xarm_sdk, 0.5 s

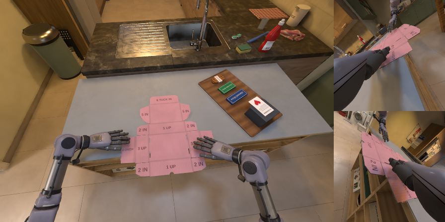R 403 -225 831, 12 20 -97, 49 84 23, 27, tips 55 104 74, 30 142 98, 5 149 107, -20 144 98, -44 120 88. L 447 288 830, 7 -22 -97, -29 93 -23, 23, tips 56 -104 74, 30 -142 98, 5 -141 113, -20 -143 100, -44 -120 88. Base. Head 0 58. Camera 229 0 1550, 53 0 -85, 0 -100 0
right.set_servo_cartesian([403.4, -224.5, 830.7, 166.6, 0.2, 149.7])
right.set_gripper_position(235)
right.move_thumb(55.4, 103.8, 74.3)
right.move_index(30.1, 141.8, 98.2)
right.move_middle(5.0, 148.8, 107.4)
right.move_ring(-20.0, 143.8, 98.3)
right.move_little(-43.8, 120.3, 87.9)
left.set_servo_cartesian([446.9, 288.1, 830.1, -166.4, 0.1, -162.5])
left.set_gripper_position(202)
left.move_thumb(56.0, -103.7, 74.3)
left.move_index(30.2, -142.3, 98.4)
left.move_middle(5.0, -140.7, 113.5)
left.move_ring(-19.9, -143.2, 99.6)
left.move_little(-43.8, -119.9, 88.3)
base.move(0.0, 0.0, 0.0)
head.move(0.0, 58.0)

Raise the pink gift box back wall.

right.set_servo_cartesian([339.3, -141.4, 821.0, 164.3, -0.1, 155.3])
right.set_gripper_position(249)
right.move_index(30.1, 142.8, 97.2)
right.move_middle(5.0, 154.0, 101.2)
right.move_ring(-19.9, 144.6, 98.0)
right.move_little(-44.3, 122.0, 85.4)
left.set_servo_cartesian([520.4, 285.4, 828.2, -163.1, 0.1, -162.6])
left.set_gripper_position(259)
left.move_thumb(55.8, -103.7, 74.3)
left.move_index(30.1, -143.1, 97.6)
left.move_middle(5.0, -153.0, 101.9)
left.move_ring(-19.7, -144.2, 98.1)
left.move_little(-44.3, -121.7, 85.6)
base.move(-0.1, 0.0, 0.0)
